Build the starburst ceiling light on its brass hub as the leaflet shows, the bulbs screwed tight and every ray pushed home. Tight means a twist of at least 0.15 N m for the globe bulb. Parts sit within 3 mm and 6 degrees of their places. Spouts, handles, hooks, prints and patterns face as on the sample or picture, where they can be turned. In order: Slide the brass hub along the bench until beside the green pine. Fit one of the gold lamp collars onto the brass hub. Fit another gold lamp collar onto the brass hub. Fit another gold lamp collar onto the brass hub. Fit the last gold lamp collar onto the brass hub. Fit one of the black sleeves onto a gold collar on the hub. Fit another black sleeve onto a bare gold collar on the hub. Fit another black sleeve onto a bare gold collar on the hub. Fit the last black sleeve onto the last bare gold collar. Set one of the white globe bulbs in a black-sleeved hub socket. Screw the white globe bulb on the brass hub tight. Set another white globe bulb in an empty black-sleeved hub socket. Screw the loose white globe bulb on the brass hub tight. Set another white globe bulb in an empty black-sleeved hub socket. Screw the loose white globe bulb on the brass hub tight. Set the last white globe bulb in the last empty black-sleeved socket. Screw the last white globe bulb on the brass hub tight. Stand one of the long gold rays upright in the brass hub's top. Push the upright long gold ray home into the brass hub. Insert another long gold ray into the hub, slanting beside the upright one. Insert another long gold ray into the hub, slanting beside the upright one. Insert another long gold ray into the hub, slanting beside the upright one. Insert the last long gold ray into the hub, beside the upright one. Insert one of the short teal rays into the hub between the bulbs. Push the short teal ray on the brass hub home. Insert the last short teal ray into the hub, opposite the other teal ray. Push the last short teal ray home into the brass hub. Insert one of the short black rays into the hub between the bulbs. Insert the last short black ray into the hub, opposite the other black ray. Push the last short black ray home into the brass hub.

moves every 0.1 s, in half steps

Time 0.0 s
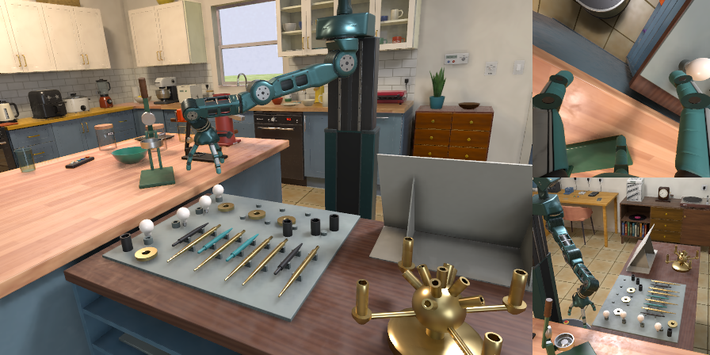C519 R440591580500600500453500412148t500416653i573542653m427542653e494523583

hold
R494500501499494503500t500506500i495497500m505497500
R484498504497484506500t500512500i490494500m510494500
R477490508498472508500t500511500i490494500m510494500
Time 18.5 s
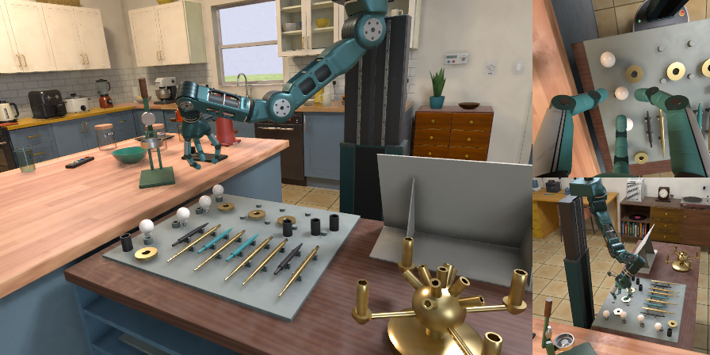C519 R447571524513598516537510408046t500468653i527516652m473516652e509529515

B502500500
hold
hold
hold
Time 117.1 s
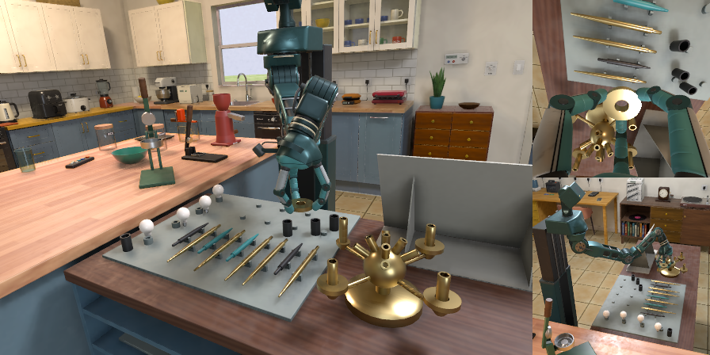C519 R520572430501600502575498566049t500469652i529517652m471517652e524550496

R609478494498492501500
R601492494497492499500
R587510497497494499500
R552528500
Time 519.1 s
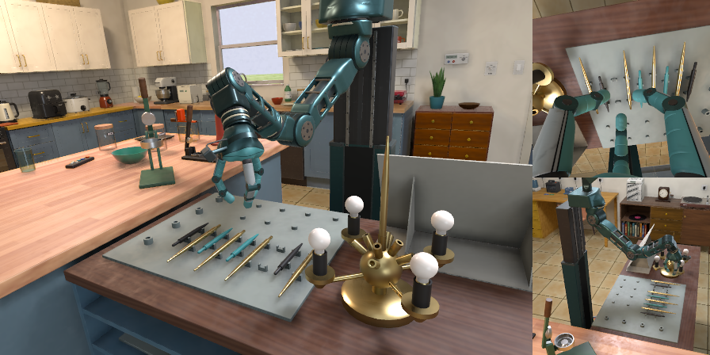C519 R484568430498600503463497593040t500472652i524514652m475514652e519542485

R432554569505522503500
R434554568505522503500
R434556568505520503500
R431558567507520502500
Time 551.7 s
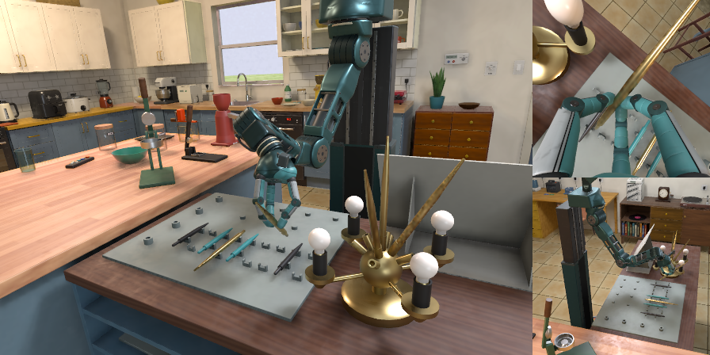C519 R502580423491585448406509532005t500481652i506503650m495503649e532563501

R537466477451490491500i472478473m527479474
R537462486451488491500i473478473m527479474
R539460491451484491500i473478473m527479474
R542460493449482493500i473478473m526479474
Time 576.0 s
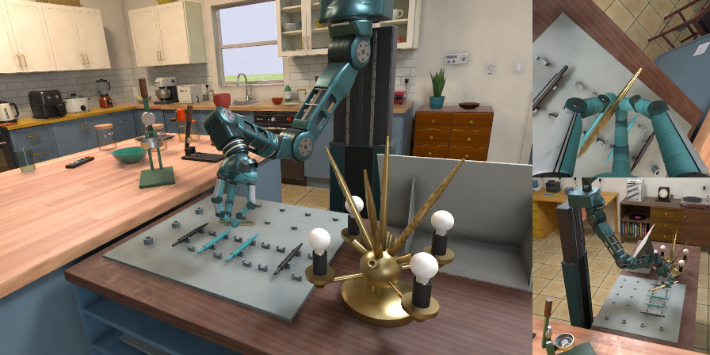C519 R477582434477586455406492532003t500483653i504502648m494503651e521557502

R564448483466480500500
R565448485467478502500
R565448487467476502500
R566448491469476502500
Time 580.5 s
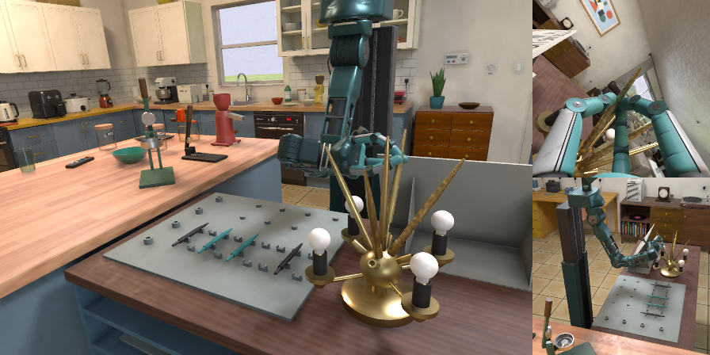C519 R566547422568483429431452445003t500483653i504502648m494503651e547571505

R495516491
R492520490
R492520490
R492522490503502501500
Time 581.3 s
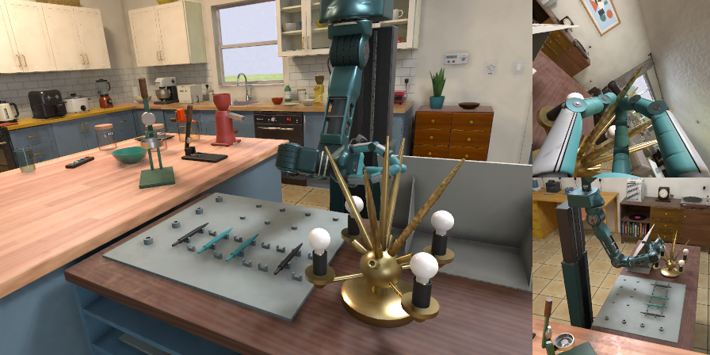C519 R565551420568483429431452446003t500483653i504502648m494503651e547570505

hold
R494514489
hold
hold
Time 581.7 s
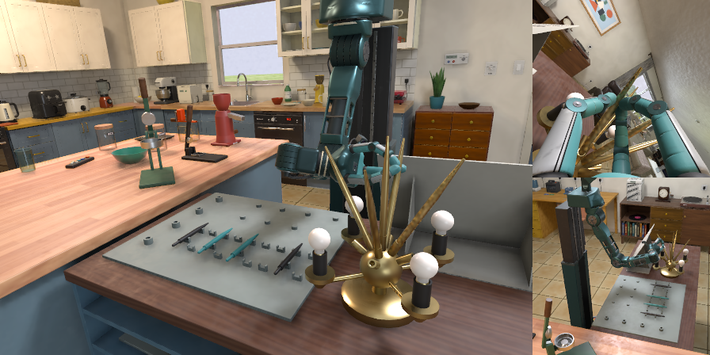C519 R565551420568483429431452446003t500483653i504502648m494503651e547570505

R492516490
R492518488
R491520486
R493522484
hold
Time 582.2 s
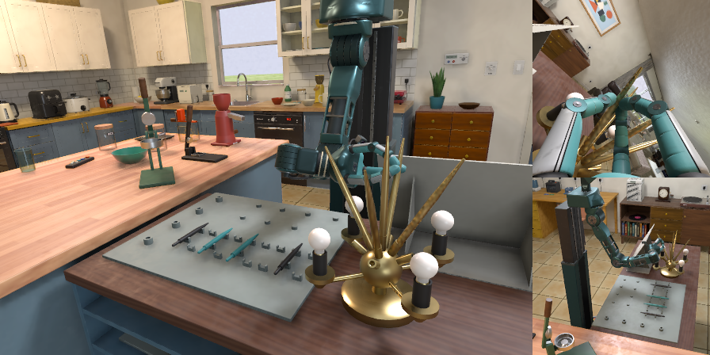C519 R565551420568482429431452446003t500483653i504502648m494503651e547570504

R491522486507504502500
hold
hold
R495512491503502501500t500534477i471483472m535480464
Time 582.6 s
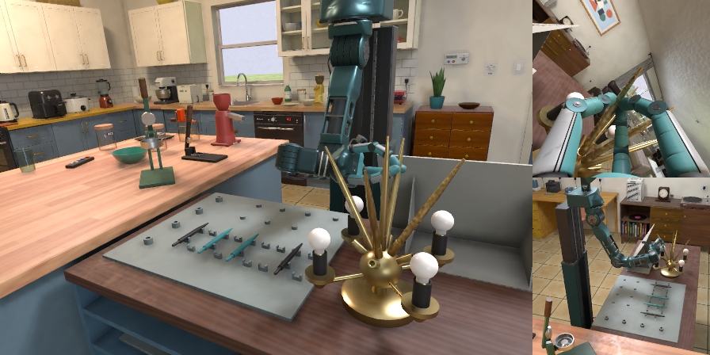C519 R565551420568483428431452446003t500483653i504502648m494503651e547570504

R499502498500500500500t500526484i479488482m526485476
R499500498t500510494i498499497m505497493
Rt500497499i513507504m489506500
Rt500496500i515508505m487508501
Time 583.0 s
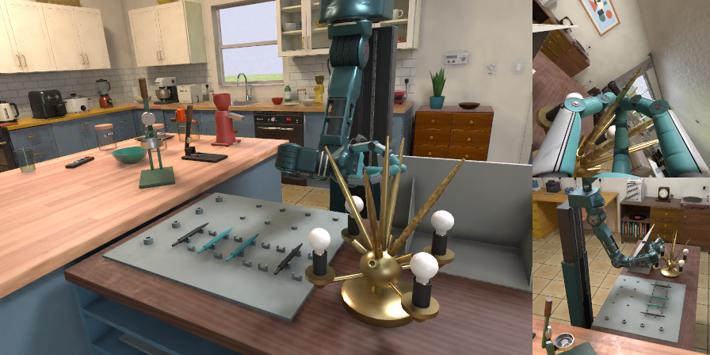C519 R565551420568482429431452446007t500481652i506504647m492505650e547571505

Rt500496501i516509506m486508503
Ri508505503m492504502
R498500501t500499500i502501501m498501501
R493500511498502501500t500501500m501499500
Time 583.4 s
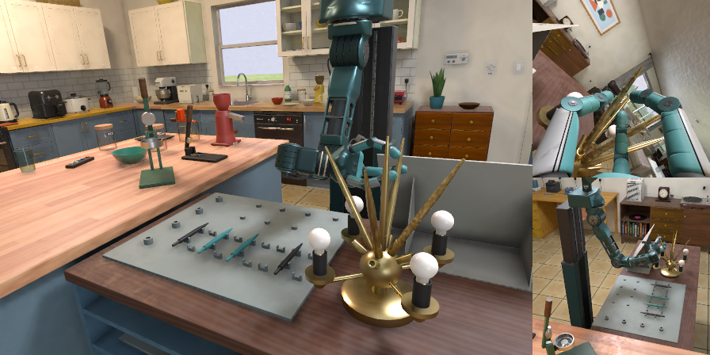C519 R565551420568483428431452446030t500477653i520512653m479512653e547571505

R482498523496504501500
R465494535500508500500
R449492536509514495500
R434492517520524485500
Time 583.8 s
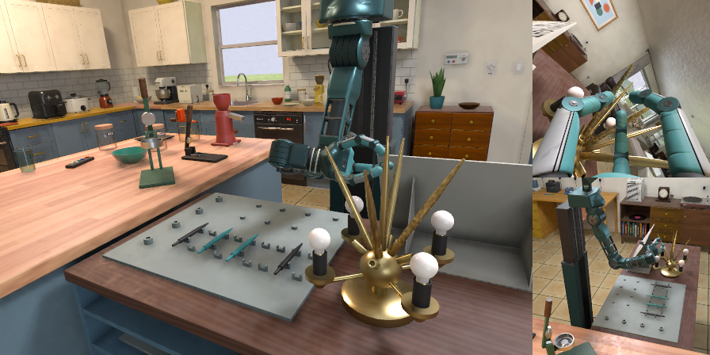C519 R558550426563483424427454450028t500478653i519511653m481511652e546572510

R427496496530532476500
R425500491536536469500
R427508496538534469500
R430516512541530470500
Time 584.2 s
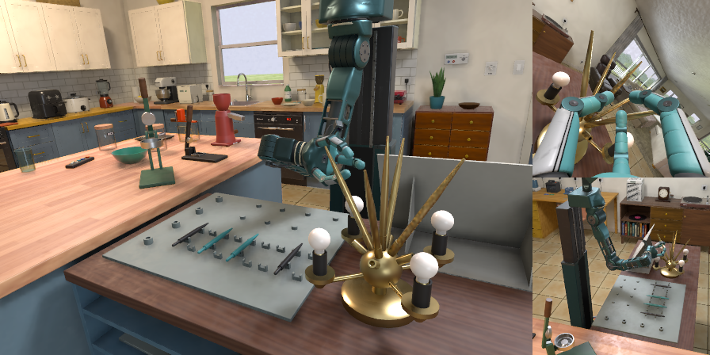C519 R541551425540494409410481461028t500478653i519511653m481511652e545573515

R429526527543528469500
R431532541544526469500
R435538546545526471500
R436538544544526469500
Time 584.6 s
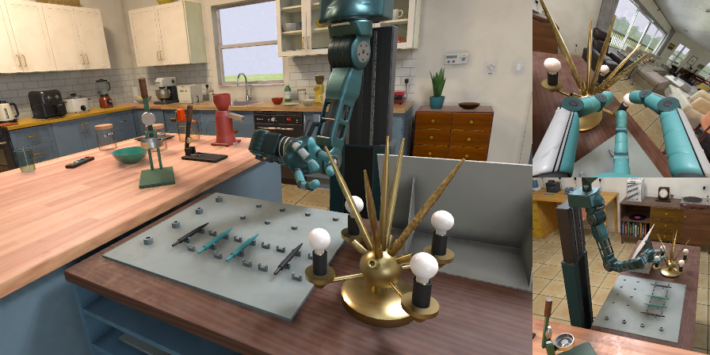C519 R526558432523518404403512479028t500478653i519511653m481511652e545575520

R435538538544526467500
R433536534541528465500
R432534531539528464500
R432534529538530462500
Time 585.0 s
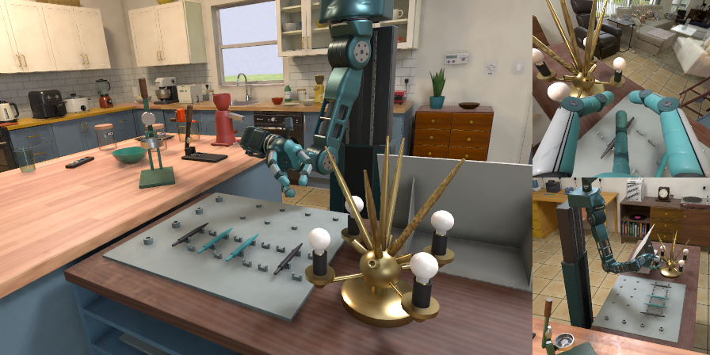C519 R514565439513539409407536502028t500478653i519511653m481511652e542574523

R431534527538530462500
R432536529536530463500
R432536531536530463500
R433538532536530463500
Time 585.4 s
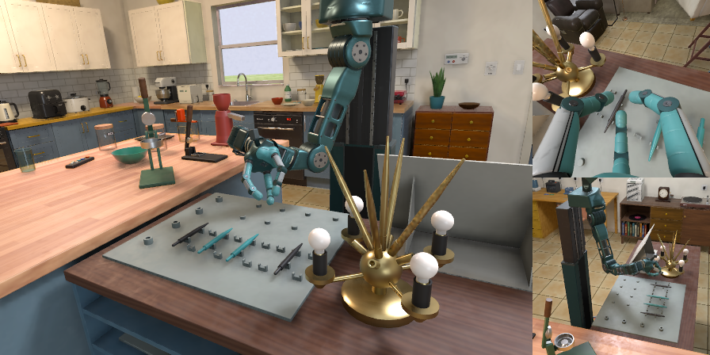C519 R497574447509562422426557537028t500478653i519511653m481511652e535572523

R433538532536530463500
R433540532534530464500
R433542532534530462500
R433542532534532462500
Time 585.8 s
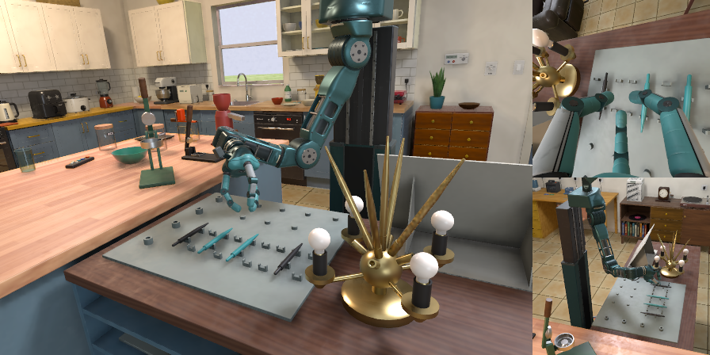C519 R483583454514577437454561565028t500478653i519511653m481511652e527568523

R433542532534532462500
R435540532534532462500
R437540531532532462500
R442544529531530467500
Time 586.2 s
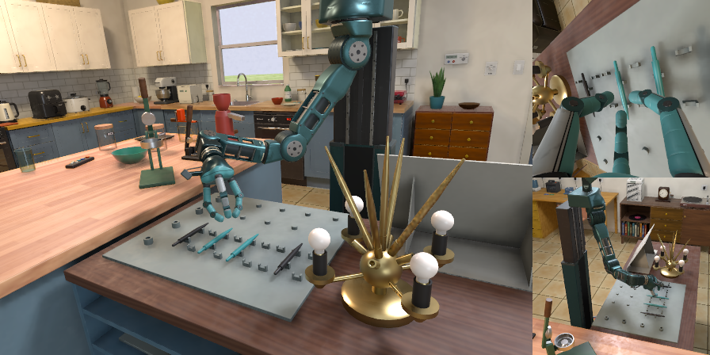C519 R469592461525585453489551585028t500478653i519511653m481511652e516561522

R452548526528526470500
R468548519518518479500
R485544511510510491500
R495528504504504499500
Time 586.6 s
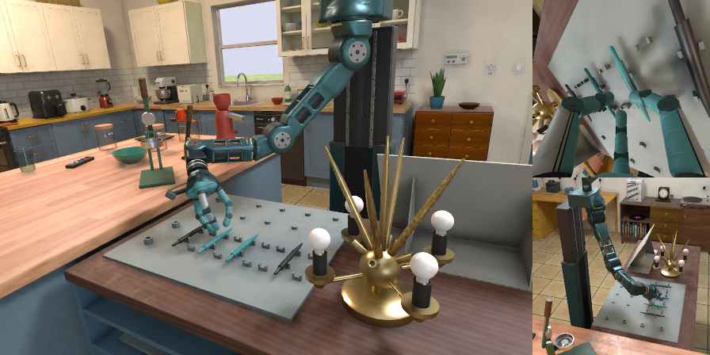C519 R462602466533586461508539592028t500478653i519511653m481511652e508554521

hold
R502500499
hold
hold
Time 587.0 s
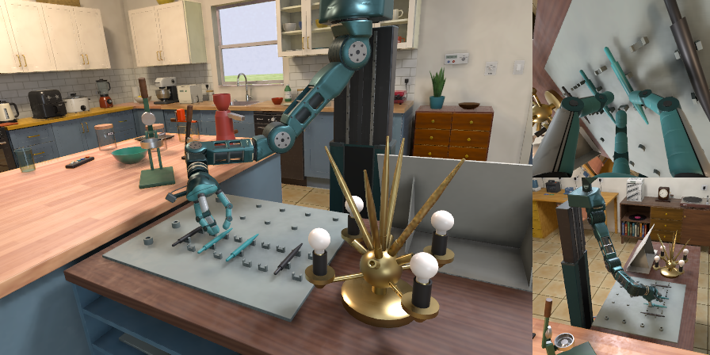C519 R462603466533586461509538592028t500478653i519511653m481511652e509554521

R500506500
R500514500
R500522500
R500524500502500499500
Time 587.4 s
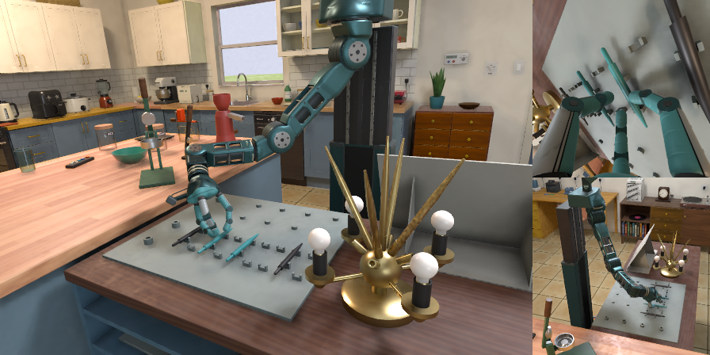C519 R462606466533586461509538592028t500478653i519511653m481511652e508554521

R501522502
R500516500
R500508500
hold
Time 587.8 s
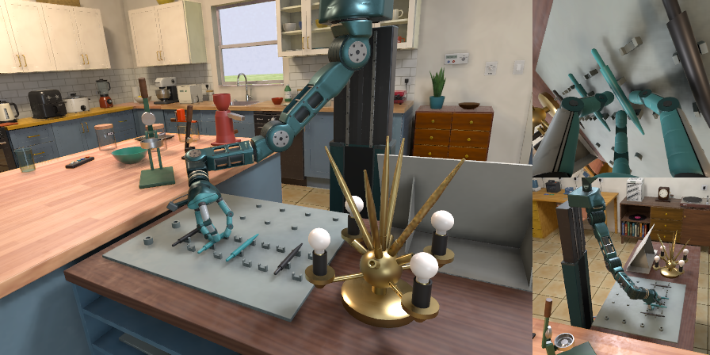C519 R462609466533586462509537592028t500478653i519511653m481511652e507553521

hold
Rt500506500i495497500m504498500
hold
R502500499t500506500i495497500m504498500
Rt500506500i499499500m505497500
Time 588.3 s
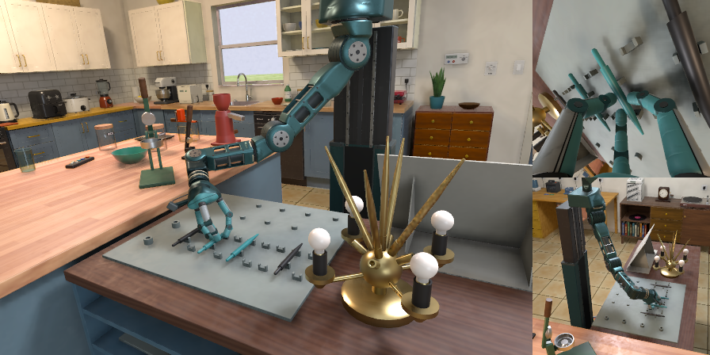C519 R462609466533586462509537592019t500484653i516509653m484509653e508553521

Rt500506497i491495495m507496496
R503502497t500518489i475485483m522487485
Rt500528480i462478468m533481472
Rt500528480i459476462m533481471
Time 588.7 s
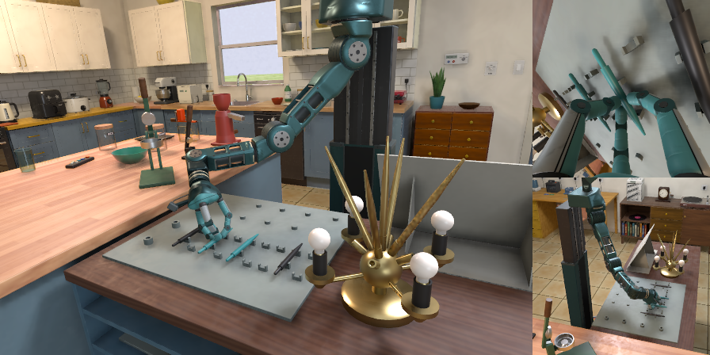C519 R463609465533586462509537592006t500493648i516509653m493504648e508553521

R504500499t500522485i457475459m527485477
Ri459476463m527486477
Rm527486478
R502498499t501520486m527487478
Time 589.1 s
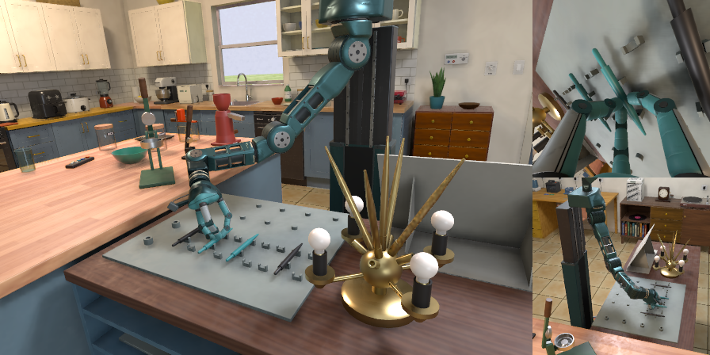C519 R463609465533586462509537592005t500494648i516509653m493504648e508554521

R502488499i459476462m527487477
R502478499t500522483i459476463m528484473
R500470500
R500470500
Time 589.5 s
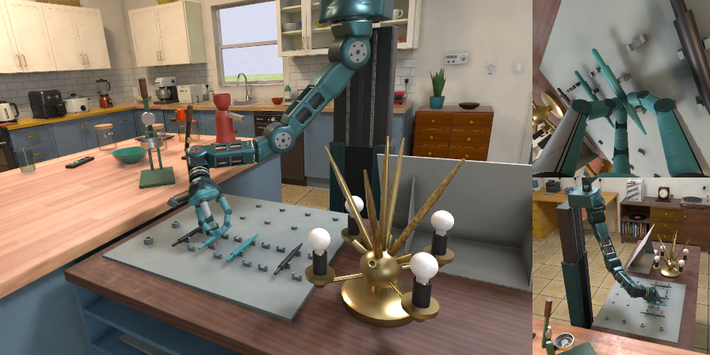C519 R463606465533586462509537592005t500494648i516509653m494504648e509555521

R500480500
R500492500
R500498500499500498500
hold
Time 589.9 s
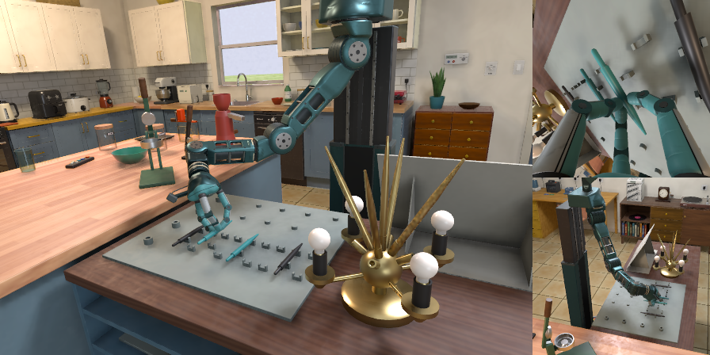C519 R463603465533586462509537592005t500494648i516509653m494504648e509555521

hold
R501480497498498507500
R504462494498494513500
R512458492495488523500
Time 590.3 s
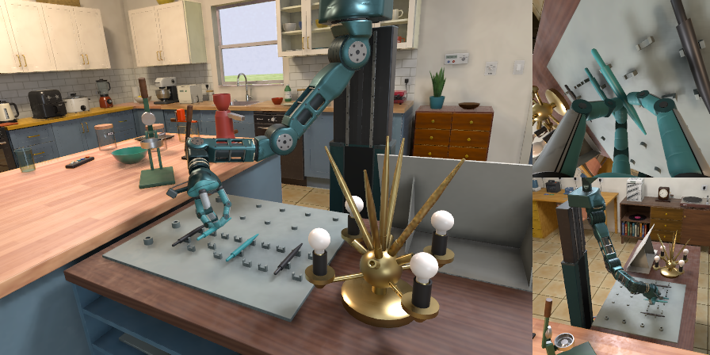C519 R463599465530587462506538592005t500494648i516509653m494504648e511556521

R519464487492482532500
R525470486490478539500
R527474485488476542500
R527478485488474542500
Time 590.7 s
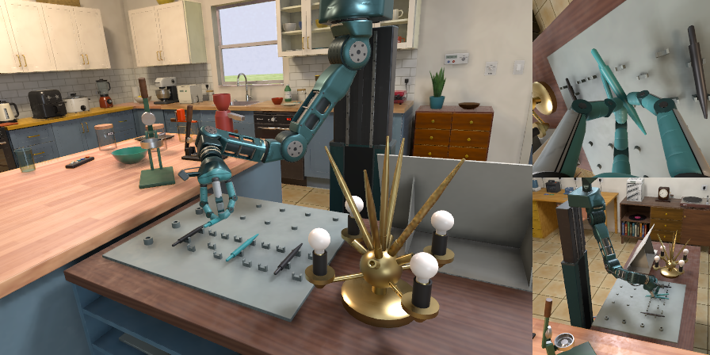C519 R468592462512590459481543588005t500494648i516509653m494504648e519563521

R529478486488476542500
R531478486487476544500
R534480487487476544500
R534480487486476542500
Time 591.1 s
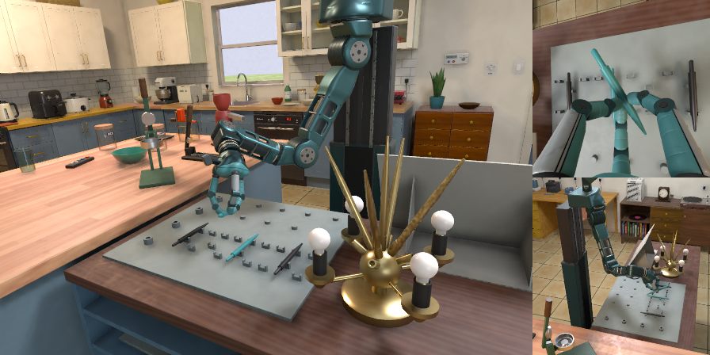C519 R473588459491587451452539579005t500494648i516509653m494504648e528568522

R535478486486476542500
R535476486486476542500
R536478488486478542500
R539478489486478542500
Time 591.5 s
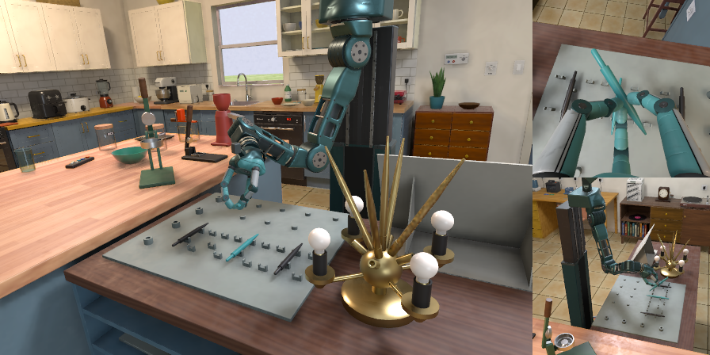C519 R480583456474576440429527565005t500494648i516509653m494504648e537573525

R539476489486478542500
R538476488486476542500
R538476488486476542500
R538476488485478543500
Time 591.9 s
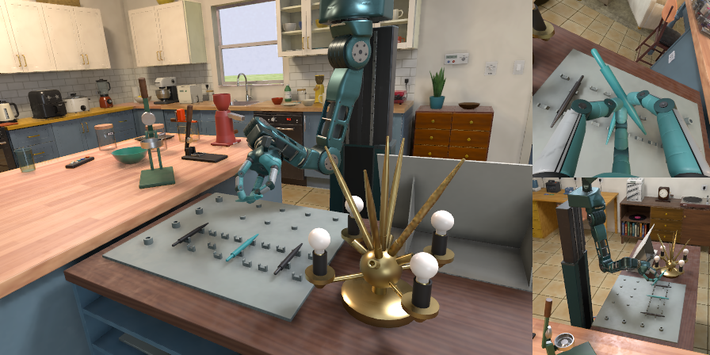C519 R488577453464559428414508550005t500494648i516509653m494504648e547576528

R539476489485478543500
R539476489487478544500
R538474488487478544500
R540474487486476542500
